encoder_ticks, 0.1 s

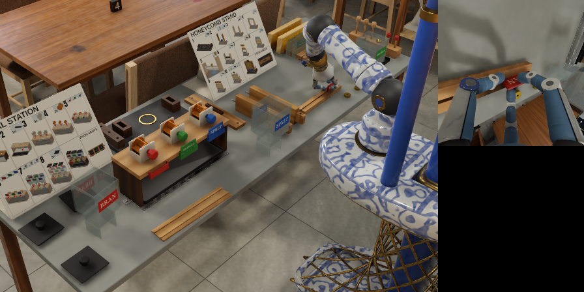R joints 9 70 -34 82 4 20 97, 515 -407 44, 0 -53 -85, -49 -74 46, 26, tips 0 -21 146, 18 11 146, -19 11 147. Torso joints 586. Base. Camera -552 1428 1342, 53 -58 -62, -73 -68 1
2154,2842,1662,2980,2093,2280,3148,26,0,-21,146,18,11,146,-19,11,147,586,0,0,2048

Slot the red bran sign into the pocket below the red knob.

2153,2842,1662,2980,2093,2279,3148,19,0,-16,146,14,9,146,-14,8,147,586,0,0,2048
